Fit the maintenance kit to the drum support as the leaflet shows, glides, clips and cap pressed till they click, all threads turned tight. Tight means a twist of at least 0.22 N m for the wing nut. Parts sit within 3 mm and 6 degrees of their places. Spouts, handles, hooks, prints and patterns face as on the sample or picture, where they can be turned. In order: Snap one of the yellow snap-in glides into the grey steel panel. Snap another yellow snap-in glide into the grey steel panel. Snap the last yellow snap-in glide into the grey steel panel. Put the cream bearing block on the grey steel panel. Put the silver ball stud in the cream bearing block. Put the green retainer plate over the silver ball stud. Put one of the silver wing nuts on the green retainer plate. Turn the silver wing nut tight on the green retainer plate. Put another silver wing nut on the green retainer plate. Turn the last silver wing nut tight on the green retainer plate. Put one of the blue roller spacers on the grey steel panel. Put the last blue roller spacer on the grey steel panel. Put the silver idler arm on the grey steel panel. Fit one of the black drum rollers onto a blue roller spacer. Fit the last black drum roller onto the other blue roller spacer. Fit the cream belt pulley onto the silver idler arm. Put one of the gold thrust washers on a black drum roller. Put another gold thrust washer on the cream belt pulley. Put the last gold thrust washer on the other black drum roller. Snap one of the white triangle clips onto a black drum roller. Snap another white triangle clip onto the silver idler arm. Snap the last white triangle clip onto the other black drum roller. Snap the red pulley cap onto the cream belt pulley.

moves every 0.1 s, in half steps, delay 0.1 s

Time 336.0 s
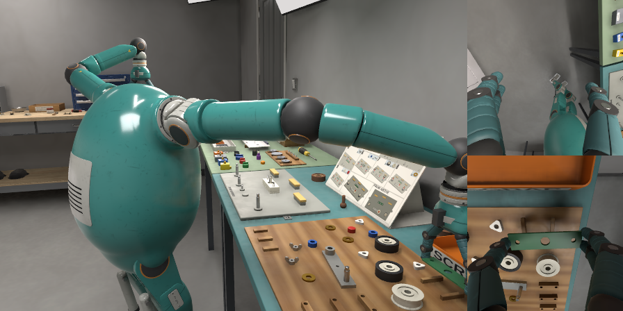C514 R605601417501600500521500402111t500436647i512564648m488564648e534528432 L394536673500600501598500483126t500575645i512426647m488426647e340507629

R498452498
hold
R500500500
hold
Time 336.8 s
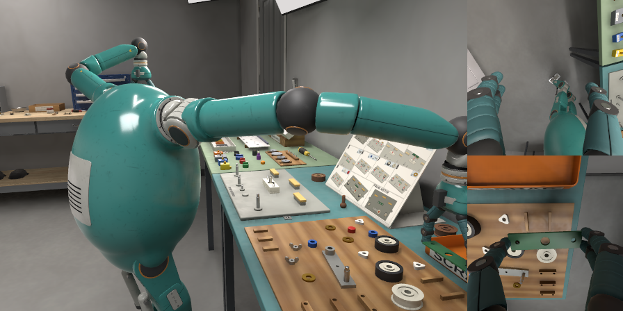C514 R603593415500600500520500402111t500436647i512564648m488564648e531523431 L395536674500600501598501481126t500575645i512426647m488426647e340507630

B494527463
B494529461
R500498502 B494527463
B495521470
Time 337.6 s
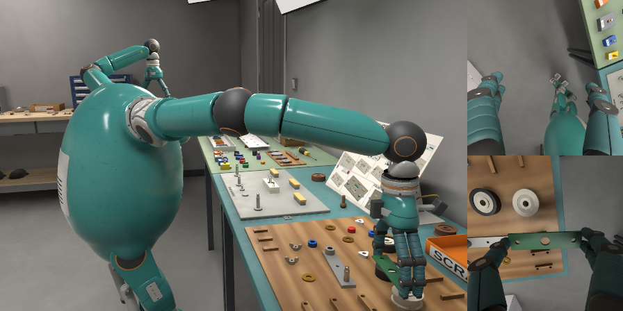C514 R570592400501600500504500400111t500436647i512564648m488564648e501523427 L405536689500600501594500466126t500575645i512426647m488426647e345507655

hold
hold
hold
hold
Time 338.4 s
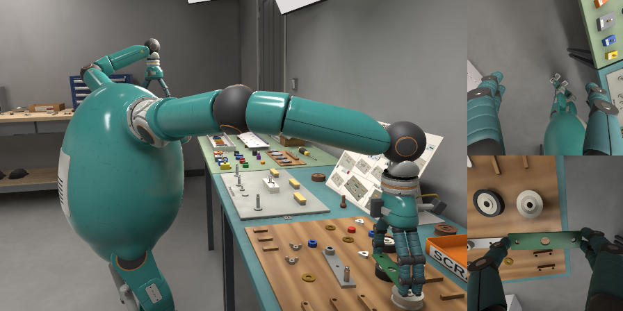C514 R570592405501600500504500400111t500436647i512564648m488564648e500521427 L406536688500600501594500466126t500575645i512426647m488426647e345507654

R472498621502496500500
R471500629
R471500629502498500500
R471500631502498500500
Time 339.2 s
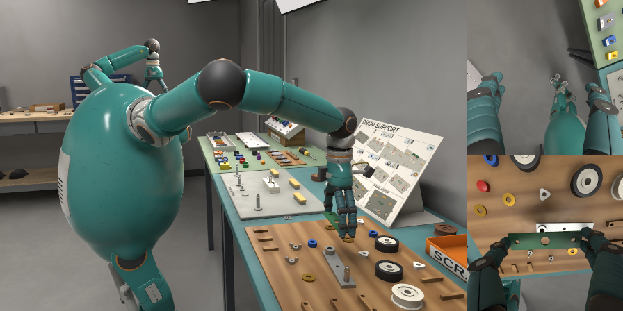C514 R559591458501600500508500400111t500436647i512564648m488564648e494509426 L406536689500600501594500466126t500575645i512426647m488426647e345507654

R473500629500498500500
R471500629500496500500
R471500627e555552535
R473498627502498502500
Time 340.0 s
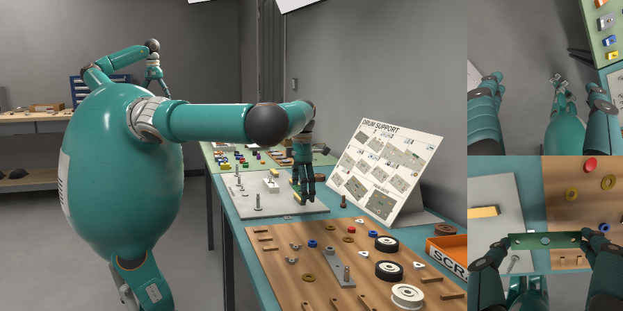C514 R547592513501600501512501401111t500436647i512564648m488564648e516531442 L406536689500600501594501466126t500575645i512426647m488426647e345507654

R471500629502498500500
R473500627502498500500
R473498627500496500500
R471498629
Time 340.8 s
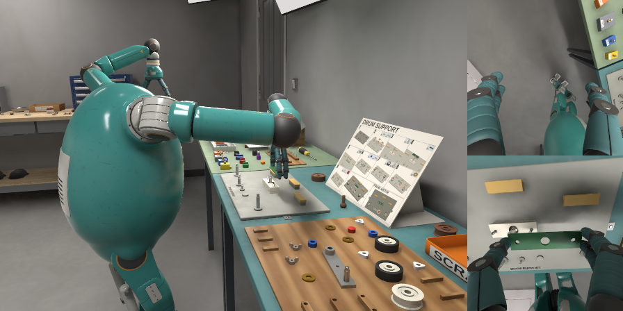C514 R536591569501600501516501401111t500436647i512563648m488563648e531544492 L406536689500600501594500466126t500575645i512426647m488426647e345507654

R481528588
R490534549i500485502m500486502
R498532518
R500520500
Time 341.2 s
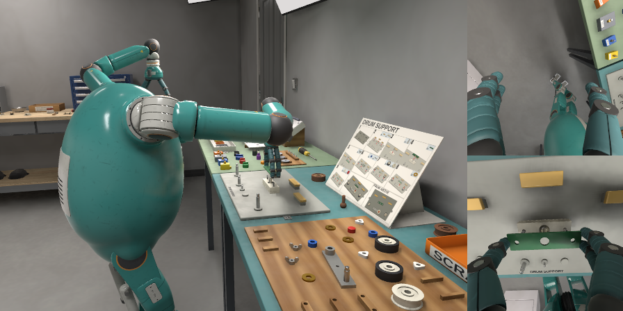C514 R532597585501600500516500401111t500435646i512563648m488563648e529546510 L406536689500600501594500466126t500575645i512426647m488426647e345507654

R500508498
hold
hold
hold
hold
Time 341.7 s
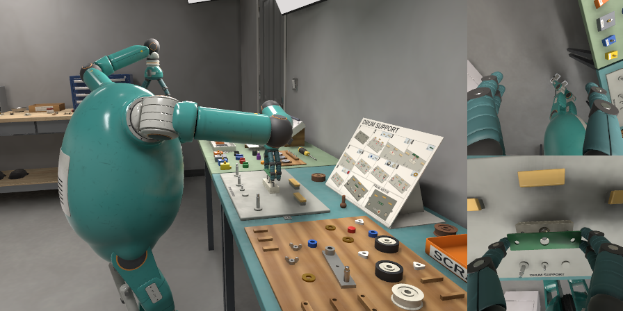C514 R532599585501600501516501401111t500435646i512563648m488563648e528547510 L406536689500600501594500466126t500575645i512426647m488426647e345507654

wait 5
R500502500
hold
hold
hold
hold
R500502502498498500500
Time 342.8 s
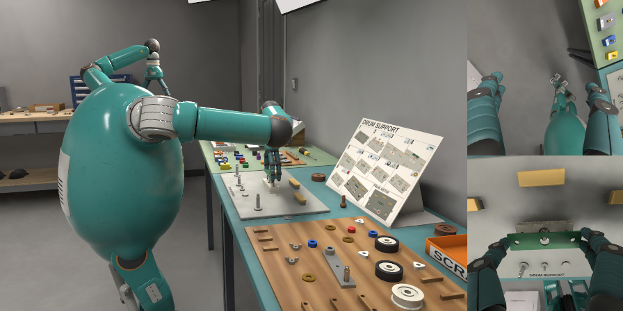C514 R532600585501600501516501401111t500435646i512563648m488563648e528547509 L406536689500600501594500466126t500575645i512426647m488426647e345507654

R498506502
R498508502498500500500
R500508502498500500500
R500508502
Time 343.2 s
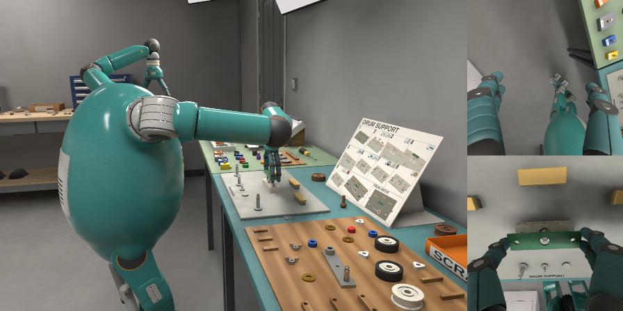C514 R532601585501600500517500401111t500435646i512563648m488563648e528548510 L406536689500600501594500466126t500575645i512426647m488426647e345507654

R500510500
R500510500
R500510500
R500510500
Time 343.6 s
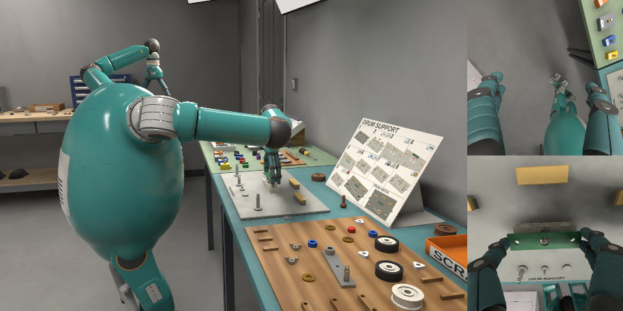C514 R532603585501600499517499402111t500435646i512563648m488563648e528549511 L406536689500600501594500466126t500575645i512426647m488426647e345507654

R500510500
R500510500
R500510500
R500510500
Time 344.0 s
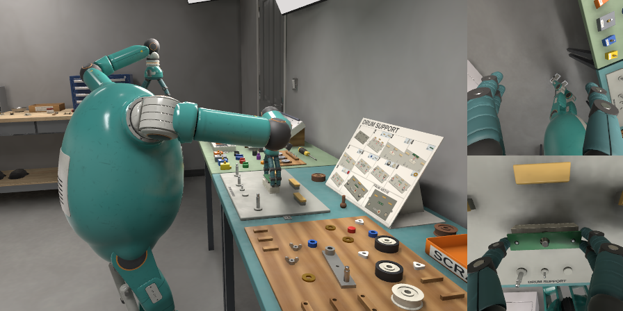C514 R532605585501600499517499401111t500435646i512563648m488563648e528550511 L406536689500600501594500466126t500575645i512426647m488426647e345507654

R500510500
R500510500
R500510500
R500510500
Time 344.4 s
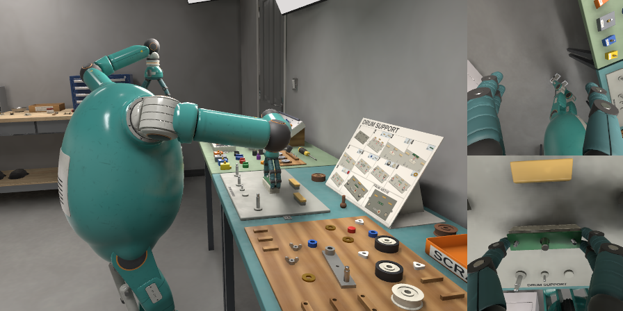C514 R532607585501600499517499401111t500435646i512563648m488563648e527551511 L406536689500600501594500466126t500575645i512426647m488426647e345507654

R500510500
R500512500
R500494500
R500490500
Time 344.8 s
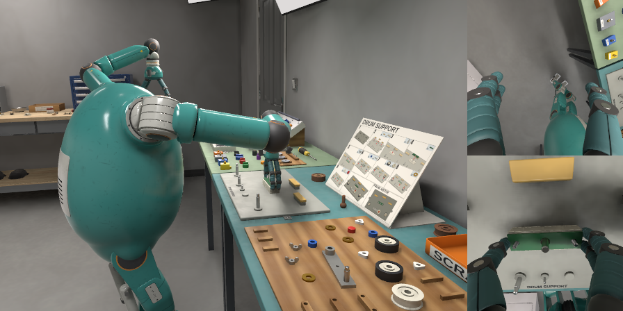C514 R532608585501600500517499401111t500436646i512564647m488563648e527551511 L405536689500600501594500466126t500575645i512426647m488426647e345507654

hold
hold
R500498500
hold
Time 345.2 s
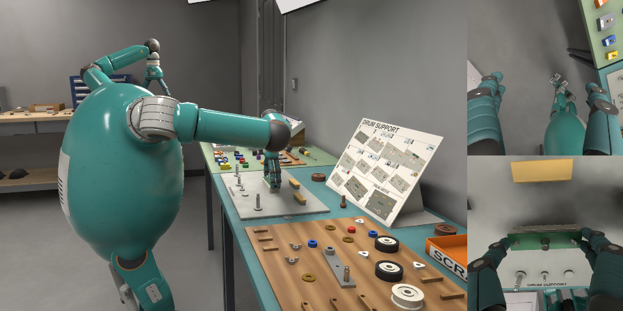C514 R532607585501600499517499402111t500436646i512564648m488563648e527551511 L406536689500600501594500466126t500575645i512426647m488426647e345507654

R500496500
R500494500
hold
hold
hold
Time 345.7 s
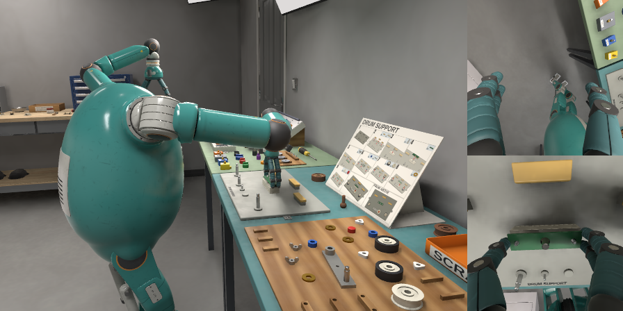C514 R532606585501600499517499402111t500436646i512564648m488563648e527550511 L406536689500600501594500466126t500575645i512426647m488426647e345507654

hold
hold
R500502500
R500506500
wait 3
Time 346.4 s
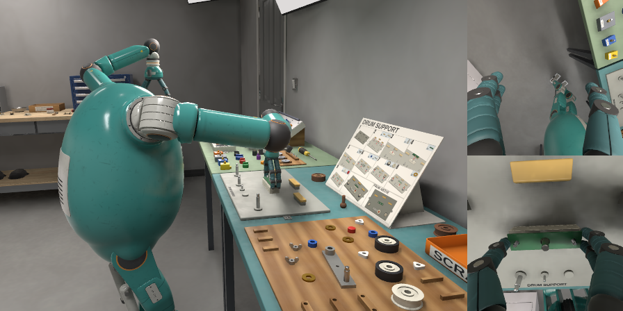C514 R532607585501600499517499401111t500436646i512564648m488563648e527551511 L406536689500600501594500466126t500575645i512426647m488426647e345507654

R498500500
hold
R498502500498500500500
R500506500
R500510502
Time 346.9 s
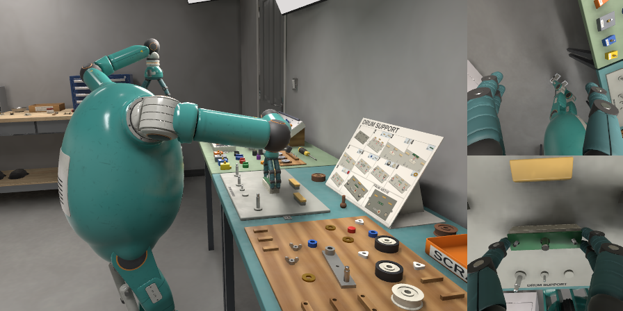C514 R532608585501600499517498402111t500436646i512564648m488563648e527551511 L406536689500600501594500466126t500575645i512426647m488426647e345507654

R500512500
R500498500
R500492500
hold
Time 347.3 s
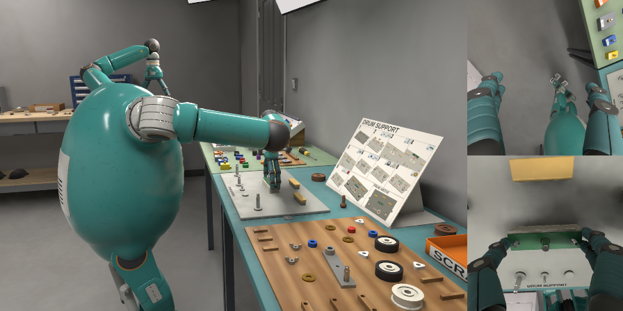C514 R532608585501600498517498402111t500436646i512564647m488564647e527551511 L406536689500600501594500466126t500575645i512426647m488426647e345507654

hold
hold
hold
R500494500
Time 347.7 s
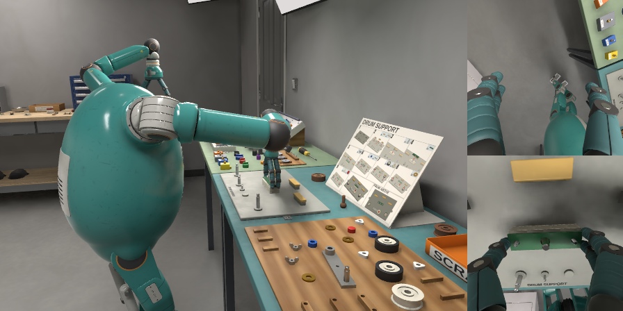C514 R532607585501600498517498402111t500436646i512564647m488564647e527551511 L406536689500600501594500466126t500575645i512426647m488426647e345507654

hold
R500494500
hold
hold
hold
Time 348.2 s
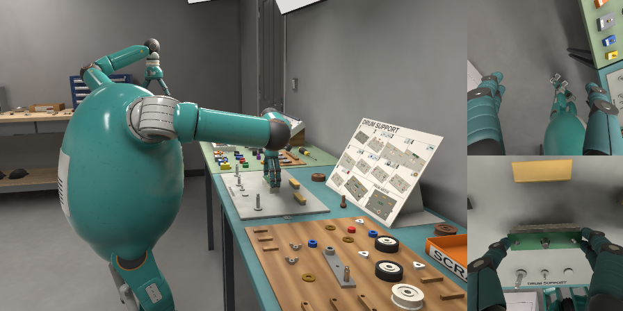C514 R532606585501600498517498402111t500436646i512564647m488564647e527550511 L406536689500600501594500466126t500575645i512426647m488426647e345507654

hold
R500500498502502502500
R500502498
R502506498
R500510500
R500512500
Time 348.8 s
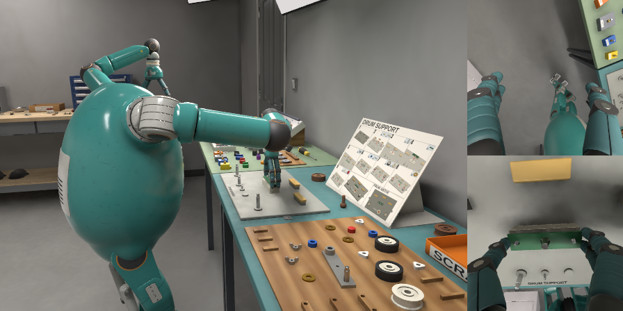C514 R532607585500600500516500401111t500436646i512564647m488564647e527551511 L406536689500600501594500466126t500575645i512426647m488426647e345507654

R500512500
R500512500
R500498500
R500492498
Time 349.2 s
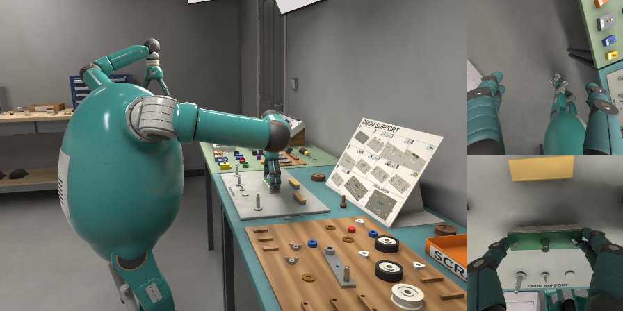C514 R532608585500600500516500401111t500436646i512564647m488564647e527551511 L405536689500600501594500466126t500575645i512426647m488426647e345507654

hold
hold
R500496500
hold
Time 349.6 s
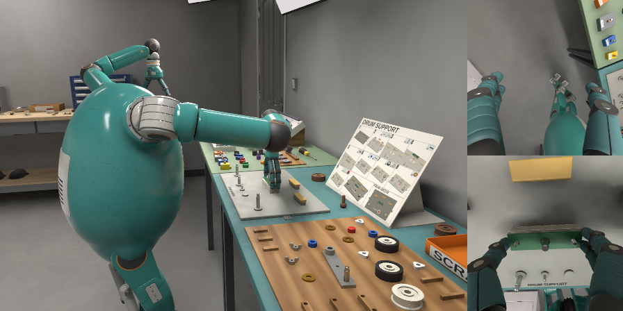C514 R532607585500600499516499401111t500436646i512564647m488564647e527551511 L406536689500600501594500466126t500575645i512426647m488426647e345507654

R500496500t500516502i500487502m500488502
R500494500t500506501i500495501m500496501
Rt500499500i500501500m500501500
Rt500498500i500502500m500502500
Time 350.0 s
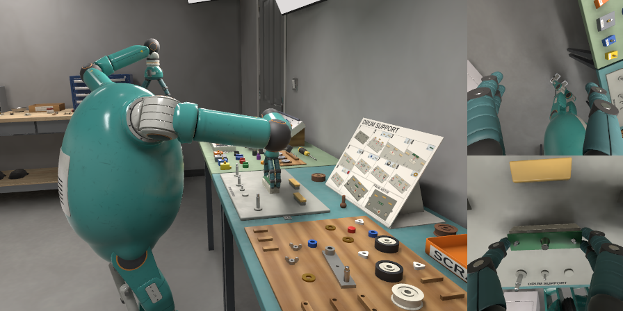C514 R532607585500600499516499401111t500436646i512564647m488564647e528550511 L406536689500600501594500466126t500575645i512426647m488426647e345507654

Rt500497500i500503500m500503500
Rt500496500i500504500m500504500
Rt500493500i500505500m500505500
Ri500504500m500504500
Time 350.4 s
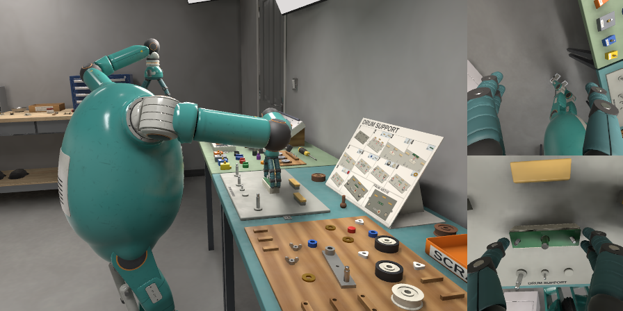C514 R532606585500600499516499401119t500432646i512567647m488567647e528550511 L406536689500600501594500466126t500575645i512426647m488426647e345507654

Ri500503500m500503500
hold
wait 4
R500496500
R500468498
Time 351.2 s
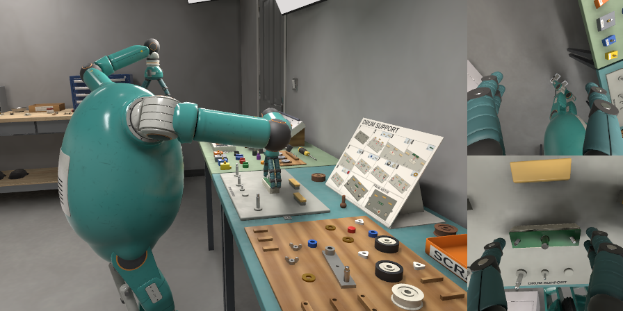C514 R532606585500600499516499401126t500426646i512572647m488572647e528550511 L406536689500600501594500466126t500575645i512426647m488426647e345507654

R499438492
R502428472500506500500
R501440446498514500500t500503500i500498500m500498500
R504464427498518500500t500512500i500489500m500490500
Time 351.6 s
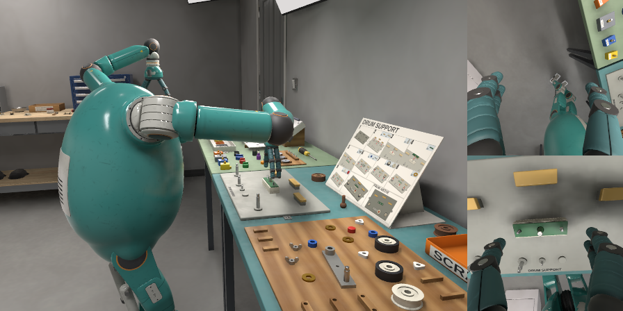C514 R532594581500600500513500401126t500426646i512572647m488572647e529545508 L405536689500600501594500466126t500575645i512426647m488426647e345507654

R503488421498518500500m500490500
R503498419498518502500t500510499i500490499m500490499
R503500419498518502500t500507499i500491499m500491499
R503500419498518500500t500506500i500490499m500490499
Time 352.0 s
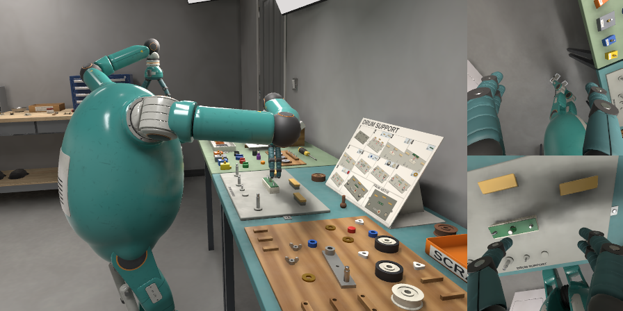C514 R533591564500600499500499400104t500439646i512560647m488560647e531543493 L406536689500600501594500466126t500575645i512426647m488426647e345507654

R503502417496520500500t500505500i500489500m500489500
R503502417496520500500t500506500i500488500m500488500
R505500419498518500500t500507500i500488500m500488500
R503500419498518500500t500508500i500488500m500488500
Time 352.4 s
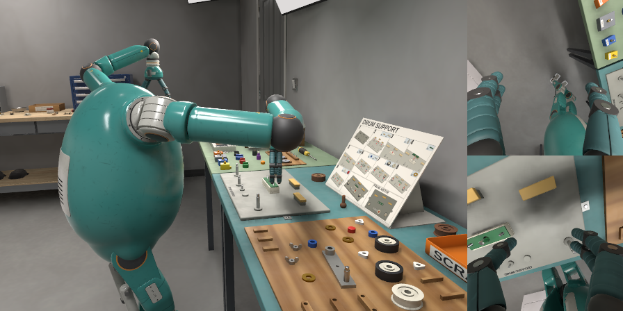C514 R533591546500600497485497401085t500446645i512547647m488548647e530542476 L406536689500600501594500466126t500575645i512426647m488426647e345507654

R503500419498518502500t500508500i500488500m500488500
R503500419498518502500t500508500i500488500m500488500
R503500419498520500500t500508500i500488500m500488500
R503502419498520500500t500509500i500488500m500488500
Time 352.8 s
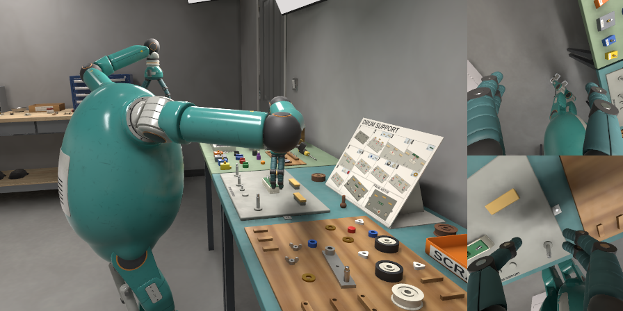C514 R534591529499600496472496404062t500455646i512534647m488534647e526539459 L406536689500600501594500466126t500575645i512426647m488426647e345507654

R503502419498518500500t500511500i500488500m500488500
R505500419496518500500t500512500i500488500m500488500
R505500419496518500500t500512500i500495500m500495500
R503500419498518500500t500512500i500495500m500494500
